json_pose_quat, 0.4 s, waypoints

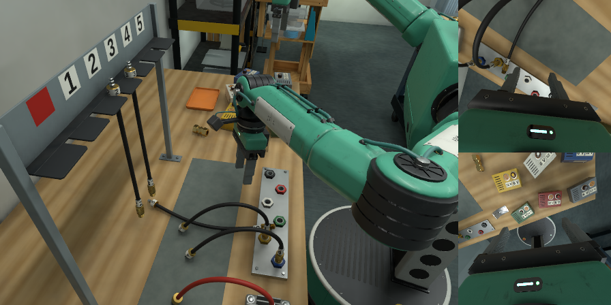R 572 -74 1115, 0 0 -100, 0 -100 0, 110. L 525 382 920, 1 18 -98, 56 -81 -15, 60. Camera 379 922 1450, 25 -72 -64, -93 -35 4
{"right": {"position": [0.572, -0.074, 1.115], "rotation": [0.001, 1.000, 0.000, -0.001], "gripper": 0.110}, "left": {"position": [0.525, 0.382, 0.920], "rotation": [0.086, -0.952, -0.292, -0.029], "gripper": 0.060}}

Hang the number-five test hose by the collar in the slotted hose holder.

{"right": {"position": [0.571, -0.074, 1.115], "rotation": [0.000, 1.000, 0.000, -0.001]}, "left": {"position": [0.663, 0.445, 0.912], "rotation": [0.023, -0.962, -0.260, -0.080]}}
